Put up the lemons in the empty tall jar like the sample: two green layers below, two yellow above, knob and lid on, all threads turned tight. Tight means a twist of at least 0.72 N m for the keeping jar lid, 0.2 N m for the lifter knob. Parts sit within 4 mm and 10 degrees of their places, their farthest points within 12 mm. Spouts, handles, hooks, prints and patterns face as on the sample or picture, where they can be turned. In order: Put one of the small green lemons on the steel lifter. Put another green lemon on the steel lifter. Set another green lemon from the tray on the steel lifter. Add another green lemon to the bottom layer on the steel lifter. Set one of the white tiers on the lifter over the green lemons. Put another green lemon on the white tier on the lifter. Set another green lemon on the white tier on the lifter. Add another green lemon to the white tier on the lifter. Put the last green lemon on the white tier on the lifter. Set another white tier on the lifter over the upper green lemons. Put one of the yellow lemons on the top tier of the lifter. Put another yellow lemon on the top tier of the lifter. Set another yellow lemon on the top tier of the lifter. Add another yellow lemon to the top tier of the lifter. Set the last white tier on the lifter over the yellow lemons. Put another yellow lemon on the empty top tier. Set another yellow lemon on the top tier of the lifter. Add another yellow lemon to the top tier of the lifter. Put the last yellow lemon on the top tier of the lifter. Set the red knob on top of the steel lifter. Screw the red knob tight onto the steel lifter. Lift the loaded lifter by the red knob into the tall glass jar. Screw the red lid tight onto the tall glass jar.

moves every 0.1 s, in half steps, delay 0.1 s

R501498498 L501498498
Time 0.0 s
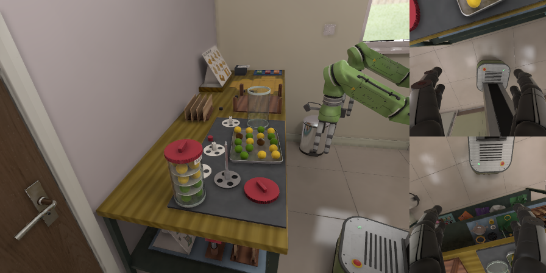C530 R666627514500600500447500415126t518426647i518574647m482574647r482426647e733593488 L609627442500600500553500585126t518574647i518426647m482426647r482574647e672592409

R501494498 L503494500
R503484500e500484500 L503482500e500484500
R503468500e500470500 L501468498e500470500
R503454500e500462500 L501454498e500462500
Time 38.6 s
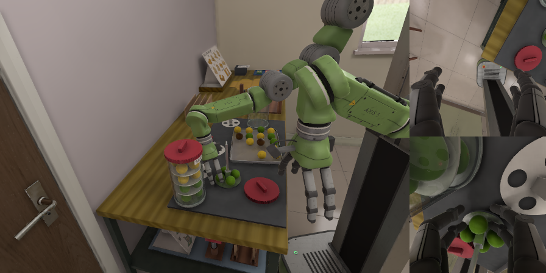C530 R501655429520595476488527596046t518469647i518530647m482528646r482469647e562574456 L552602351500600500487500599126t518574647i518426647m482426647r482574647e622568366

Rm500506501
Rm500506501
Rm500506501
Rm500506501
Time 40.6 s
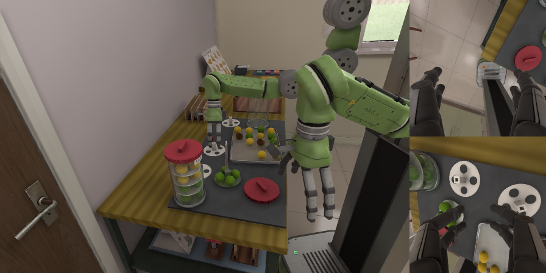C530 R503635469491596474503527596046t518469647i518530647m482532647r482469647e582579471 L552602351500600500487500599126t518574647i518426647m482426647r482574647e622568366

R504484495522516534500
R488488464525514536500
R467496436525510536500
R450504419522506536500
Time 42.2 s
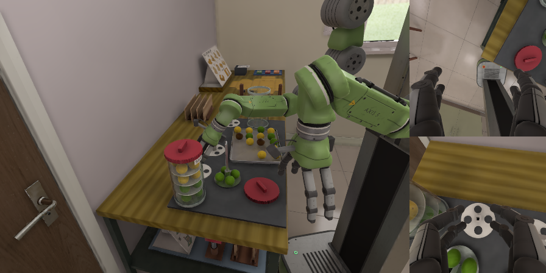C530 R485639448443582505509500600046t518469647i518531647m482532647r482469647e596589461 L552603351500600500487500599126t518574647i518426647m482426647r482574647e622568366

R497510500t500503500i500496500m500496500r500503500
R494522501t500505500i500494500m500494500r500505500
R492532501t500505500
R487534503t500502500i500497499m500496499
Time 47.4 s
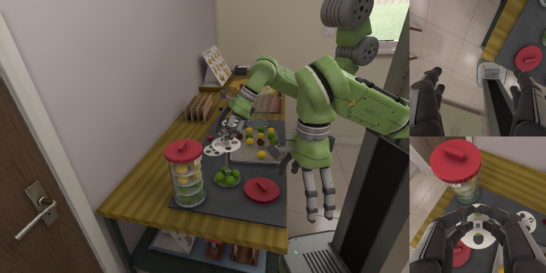C530 R511607432443582490481499598007t518487645i518510644m482515646r482485646e613585464 L552602351500600500487500599126t518574647i518426647m482426647r482574647e622568366

Rt500512494i500484492m500477489r500523489
R503502500t500513494i500483491m500476488r500524488
Rt500508497i500488494m500477489r500523489
Rt500502500i500496499m500483493r500517493
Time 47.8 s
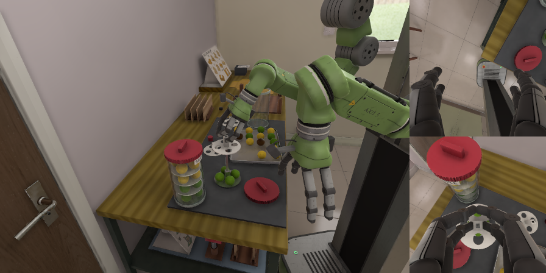C530 R511609432443582490481499598000t518492642i518504641m482514646r482486646e613586464 L552603351500600500487500599126t518574647i518426647m482426647r482574647e622568366

Rt500495503i500506503m500492498r500507498
R503506503t500492503i500510504m500497499r500503499
R502522501m500496499
R502540501t500501499i500499499m500489495r500510496
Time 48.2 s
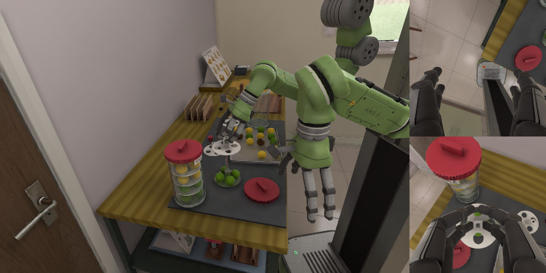C530 R511611432443582490481499598007t518487645i518510644m482515647r482485646e614586464 L552603351500600500487500599126t518574647i518426647m482426647r482574647e622568366

R502554501500502500500t500510496i500487494m500480491r500519492
R502562501t500514494i500482491m500476488r500524489
R502564501501500498500t500510496i500486493m500477489
R503562500t500505497i500492496m500479490r500521490
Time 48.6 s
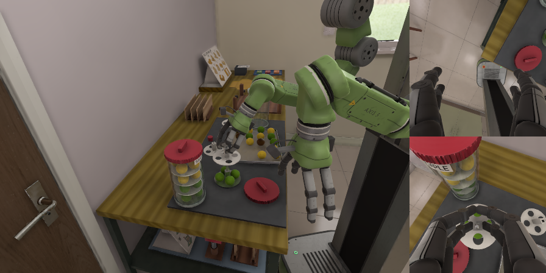C530 R510623432444582491482499598000t518492643i518504641m482513646r482486646e616588465 L552603351500600500487500599126t518574647i518426647m482426647r482574647e622568366

R503560503t500498501i500502502m500489496r500511496
R503552503500500500500t500492503i500510504m500497499r500503499
R503536503i500510504
R503520500t500496501i500506502m500495498r500506498
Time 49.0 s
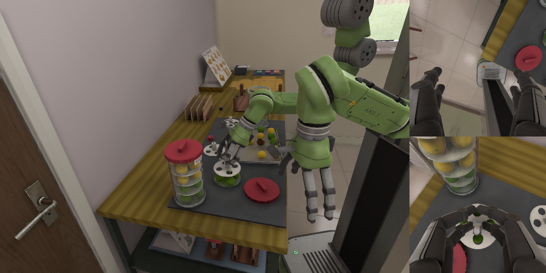C530 R511635432444583491482498598005t518488644i518508643m482514646r482485646e617591466 L552603351500600500487500599126t518574647i518426647m482426647r482574647e622568366

Rt500506498i500492497m500485494r500516494
Rt500514494i500482491m500477489r500524489
Ri500483492m500476489
Rm500477489
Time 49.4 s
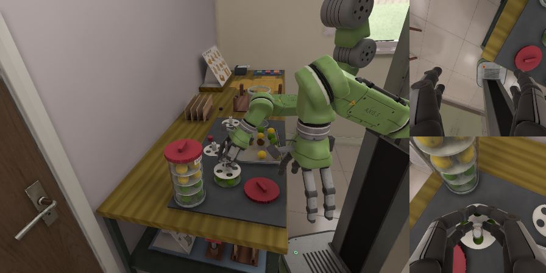C530 R511637432444582491482499598000t518492643i518504641m482514646r482486646e617591466 L552603351500600500487500599126t518574647i518426647m482426647r482574647e622568366

Rt500505498i500492496m500479490r500521490
Rt500497501i500502501m500489495r500511495
Rt500487503i500516504m500504499r500497499
Rt500482504i500522506m500511501r500490501
R502500501t500485503m500512501r500489501
Ri500511502r500490501
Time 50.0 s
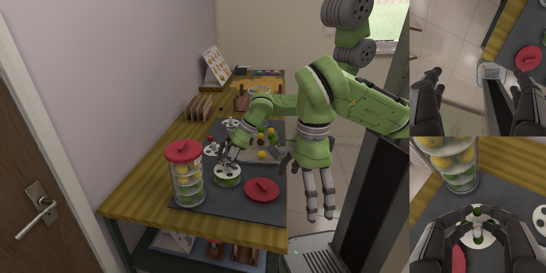C530 R511637432444582491482499598018t518482645i518515645m482517646r482483646e617591466 L552603351500600500487500599126t518574647i518426647m482426647r482574647e622568366

Rt500498500m500504500r500496500
Rr500499500
Rt500501500i500499500
Ri500499500
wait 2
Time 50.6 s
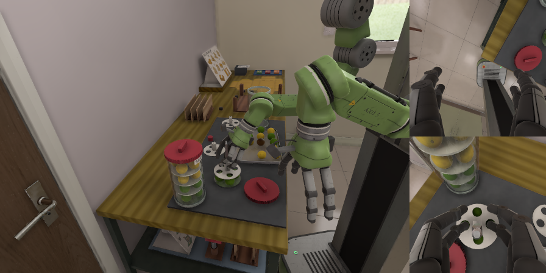C530 R511637432444582491482499598034t518475647i518525647m482525646r482475646e617591466 L552603351500600500487500599126t518574647i518426647m482426647r482574647e622568366

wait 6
R513482503t500495500i500505500m500505500r500495500
R525464505t500494500i500506500m500506500r500494500
R533456504498502499500i500506500
R537456505498506496500
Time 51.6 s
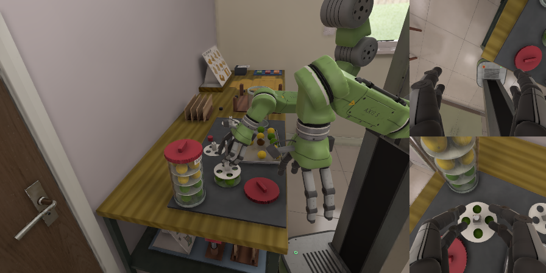C530 R514632432444582491482499598043t518470647i518529647m482530646r482470647e619591467 L552603351500600500487500599126t518574647i518426647m482426647r482574647e622568366

R553468508496518492500
R572488513495530488500
R589506527490546481500
R598516542486560476500
